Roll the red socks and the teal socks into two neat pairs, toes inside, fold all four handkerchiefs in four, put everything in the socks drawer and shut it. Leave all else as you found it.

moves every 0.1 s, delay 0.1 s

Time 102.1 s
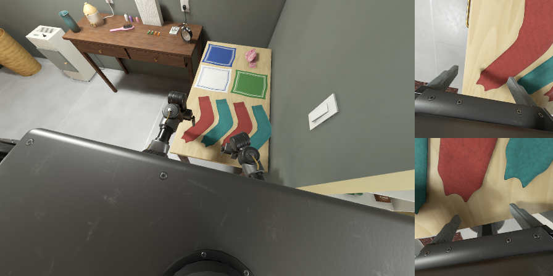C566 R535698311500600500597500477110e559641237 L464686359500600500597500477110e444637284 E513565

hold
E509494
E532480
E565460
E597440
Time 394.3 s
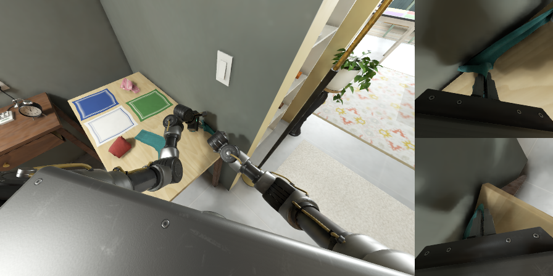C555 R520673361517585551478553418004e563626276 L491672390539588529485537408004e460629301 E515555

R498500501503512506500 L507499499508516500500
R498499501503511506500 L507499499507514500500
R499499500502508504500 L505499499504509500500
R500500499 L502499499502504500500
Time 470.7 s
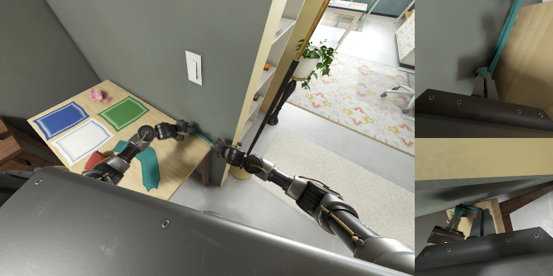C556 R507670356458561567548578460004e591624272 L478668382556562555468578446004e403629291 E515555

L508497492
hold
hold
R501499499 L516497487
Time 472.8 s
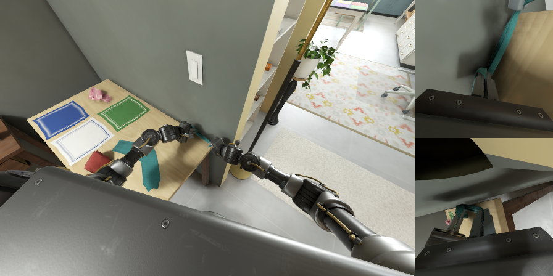C556 R506670357459562567549577459004e590623272 L482668379553562558470577444004e407632287 E515555

hold
L525495478
L526495477
L526495477
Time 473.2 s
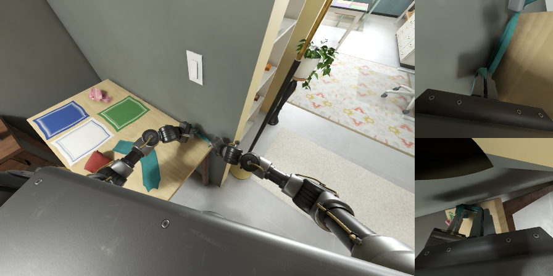C556 R506670357459562567549577459004e590623272 L482669379552563558470577444004e407632287 E515555

hold
hold
hold
L527494477
L528494476
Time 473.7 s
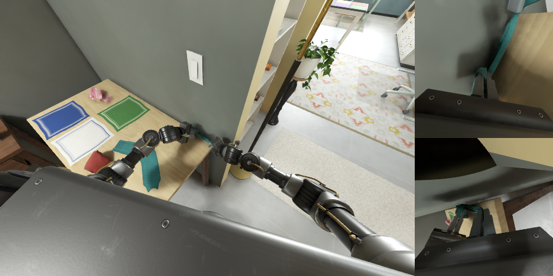C556 R506670357459562567549577459004e590623272 L482669378552563558470577444004e407632287 E515555

R506497494
hold
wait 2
L527494477
L528494476
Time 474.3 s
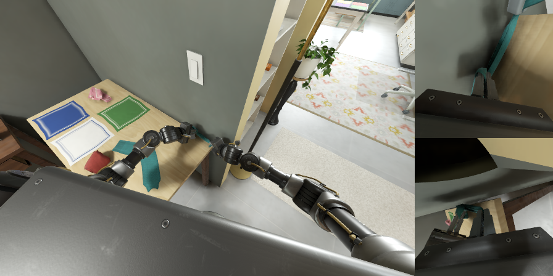C556 R506670357459562567549577459004e590623272 L483669378552563558470577444004e408632286 E515555

L528494476
hold
hold
L528494475
L529494475
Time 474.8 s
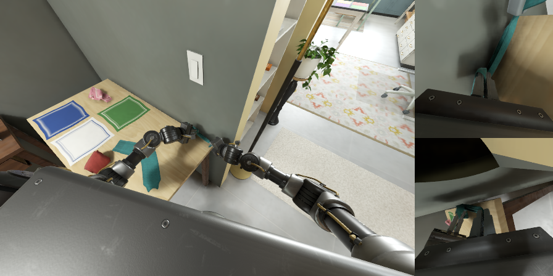C556 R506670357459562567549577459004e590623272 L483669378551563558470577443004e408632286 E515555

L529494475
hold
hold
L524494479
L519494483
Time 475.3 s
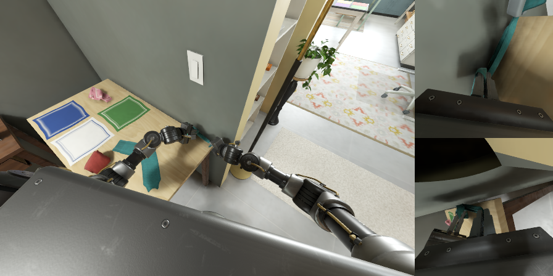C556 R506670357459562567549577459004e590623272 L484669377551563559471577443004e409633286 E515555

L515493486
L512494488
L512495487
R503498495 L513495486
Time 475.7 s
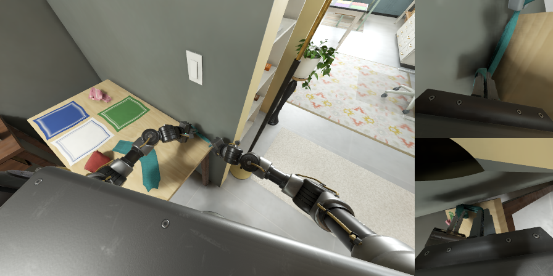C556 R506670358459562567549577459004e589623273 L481668380554562557469577444004e406631289 E515555

hold
hold
hold
R503498497 L507496492
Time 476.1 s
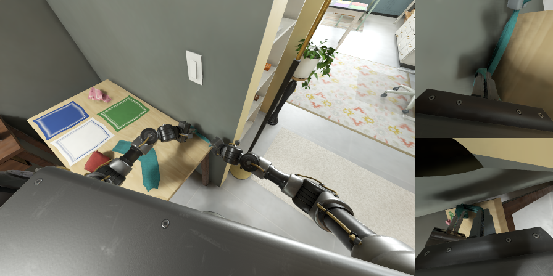C556 R505670358459562567549577459004e589624273 L481668379554562556469577445004e405631289 E515555

R501498498 L499496499
R499498499 L493495503
R499499500 L490496506
R500499500 L492498505
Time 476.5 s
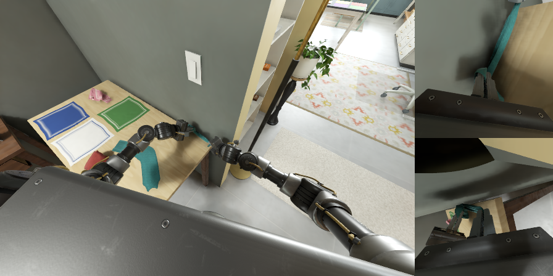C555 R503670359459561567549577459004e586624275 L476668383557561554468578446004e401628293 E515555

R500499499 L496499501e500500500
hold
hold
hold
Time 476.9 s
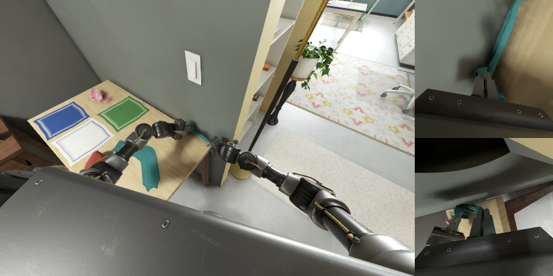C555 R503670360459561567549577459004e586624275 L475668384558561554468578446004e401628293 E515555

R502500499 L502499499
R503500499 L504499499 B500500503
R505499498500501500500 L505499499500501500500 B500500506
R506499498 L506499500 B500500510
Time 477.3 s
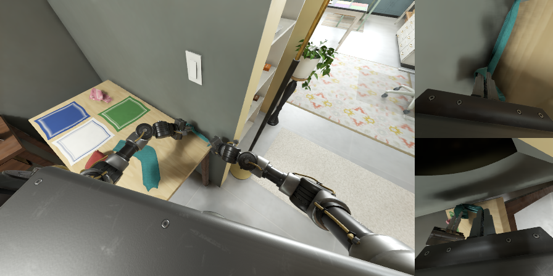C555 R504670360459561567548577459004e586624275 L476668384558561553467578446004e402628293 E515555

R507499498500502500500 L508499500500502500500 B500500512
R509500498 L510499500 B500500515
R512500498500503499500 L513499501501503500500 B500500517
R515499498500503499500e510499497 L517499501501503500500 B500500519
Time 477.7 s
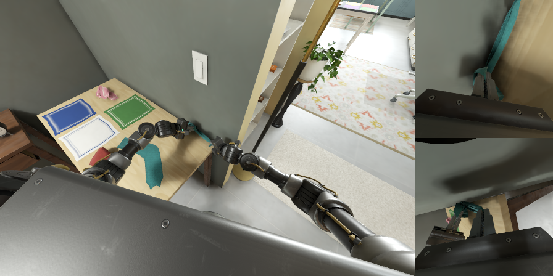C555 R507670359461561569547577458004e588624273 L480668385559561552466578447004e404628295 E515555

R517499498500504500500e512498496 L520499501500503500500 B500500520
R519499498500504500500 L521499501500503500500 B500500522
R520500497499504500500 L522499501500504499500 B500500522
R520500496500504500500 L524499500500505499500 B500500522
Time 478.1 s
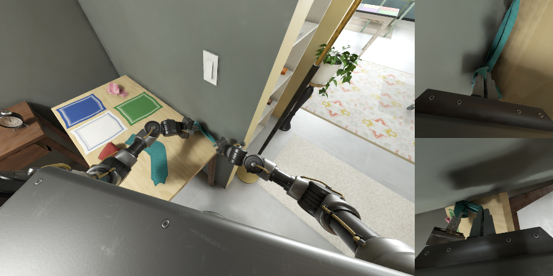C555 R514670359465562570545577455004e593624271 L488668385562561549463578449004e410629299 E515555

R522500496500504500500 L525499500500505500500 B500500522
R521500495500504500500 L526499500500504500500 B500500522
R522500495500505500500e514499492 L526499499500504500500 B500500521
R521499495500505500500 L525499499500504500500 B500500519
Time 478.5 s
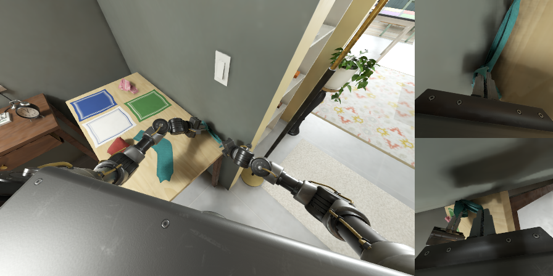C555 R523670357469562573542577452004e599624267 L499668385565561545460578452004e417628303 E515555

R520499496500504500500 L524500498500504500500 B500500517
R519500495500504500500 L522499499500504500500 B500500515
R517500495500504500500 L520499498500504500500 B500500513
R515500495500503500500 L518499498500503500500 B500500510
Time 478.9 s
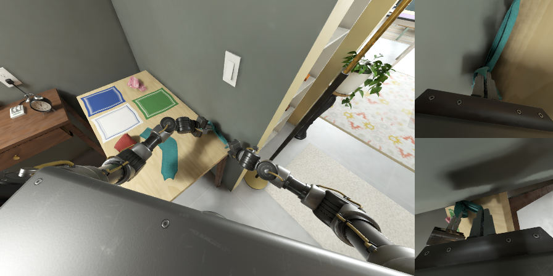C555 R531670355473561574539577450004e603624263 L508668385568561541457578454004e423627307 E515555

R513499496500502500500 L515500497500502500500 B500500507
R511499496500502500500 L512500498500502500500 B500500504
R509500497500502499500 L510499498500502500500
R507500497500502499500e505498499 L509498498500502500500
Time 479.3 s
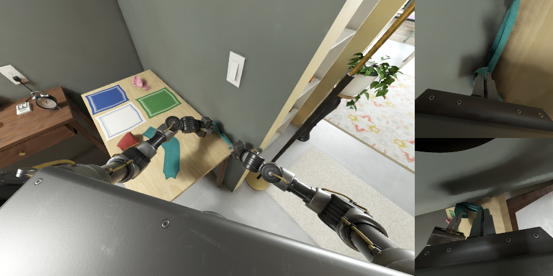C555 R536670354476561575538577449004e606624261 L514668384569561539456578455004e427627308 E515555

R505499497 L507499498
hold
hold
R501499498 L501499498
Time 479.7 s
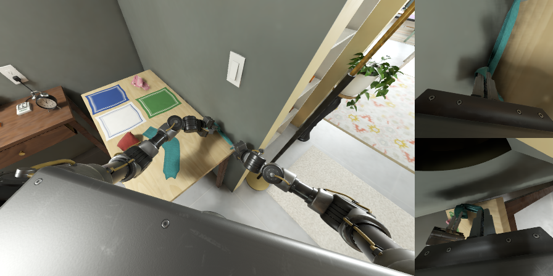C555 R537670354477561575537577449004e607624261 L516668384569561538455578456004e428626309 E515555

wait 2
R500499499 L505500493
L510500487
L513500482
R501499498 L513499482
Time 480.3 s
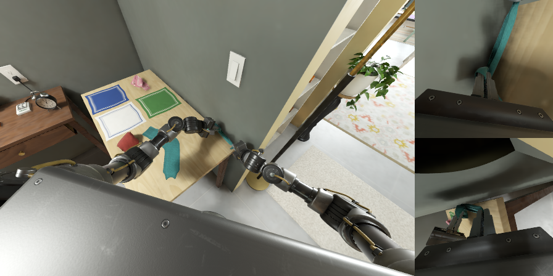C555 R537670354477561575537577449004e607624261 L517668382568562539456578455004e429628306 E515555

L511498484
hold
hold
hold
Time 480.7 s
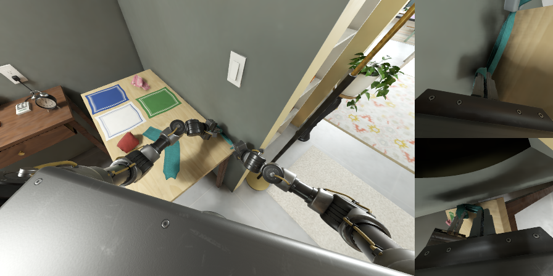C556 R537670353477562575538577448004e607623260 L519668380567562541456577454004e429629304 E515555

L512497484
L515497480
L514497481
L513496482
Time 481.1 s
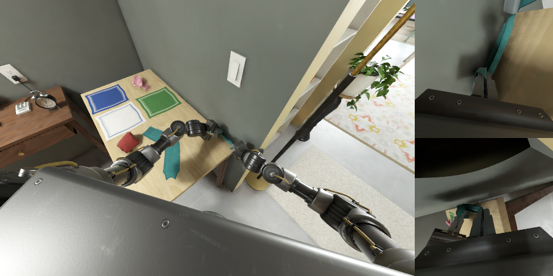C556 R537670353477562575538577448004e608623260 L520669378566562542456577454004e430630303 E515555

hold
hold
hold
L515496480
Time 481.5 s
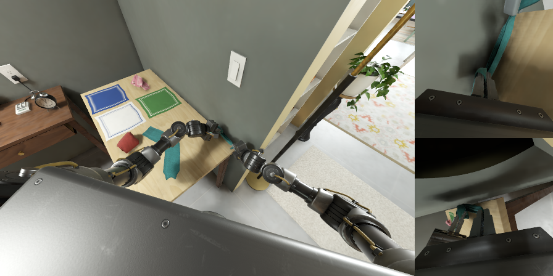C556 R537670353477562575538577448004e608623260 L520669378566562542457577454004e430630303 E515555

L517496478
L516496478
hold
hold
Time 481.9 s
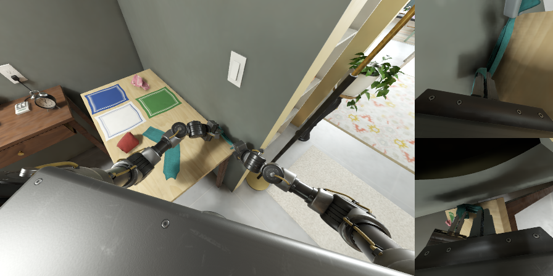C556 R537670353477562575538577448004e608623259 L520669378566562543457577453004e431630302 E515555

L517496477
L518496475
hold
hold
hold
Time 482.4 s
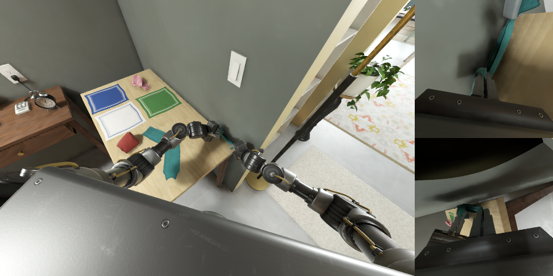C556 R537670353477562575538577448004e608623259 L521669377565562543457577453004e431631301 E515555

L519495475
L520495473
hold
hold
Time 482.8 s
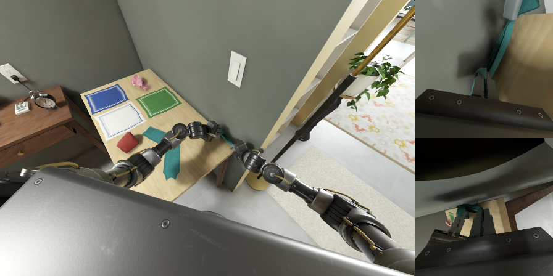C556 R537670353477562575538577448004e608623259 L521669377565563544457577453004e431631300 E515555

hold
L520495473
L521495472
hold
hold
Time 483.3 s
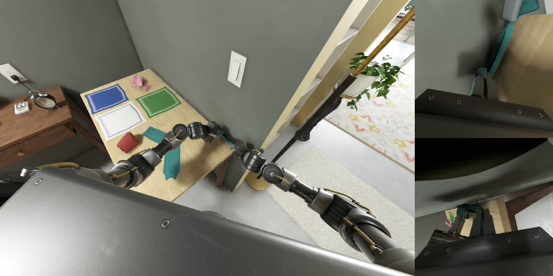C556 R538670353477562575538577448004e608623259 L521669376564563544458577452004e431631300 E515555

hold
L521494471
L522494470
hold
L522495471
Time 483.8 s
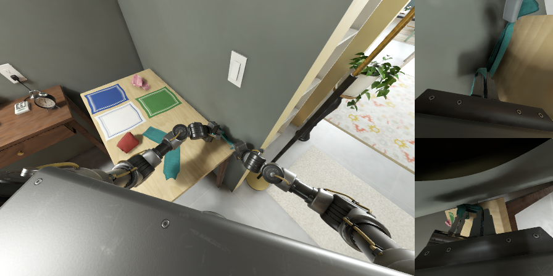C556 R538670353477562575538577448004e608623258 L522669376564563544458577452004e431631299 E515555

L503495494501500500500
hold
hold
hold
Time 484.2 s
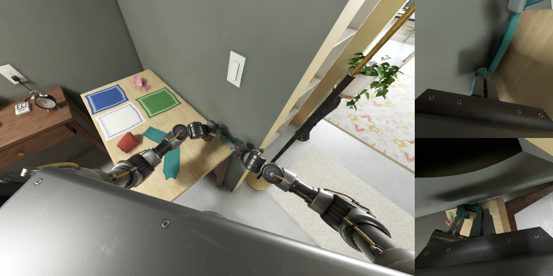C555 R537670354477561575537577449004e607623261 L519669380561563548459577451004e430631301 E515555

R500499499 L508498488
R498499497499498498500 L507497488500506499500
R495498494498496493500 L505495491499507498500
R492499493497494489500 L503495494499508498500
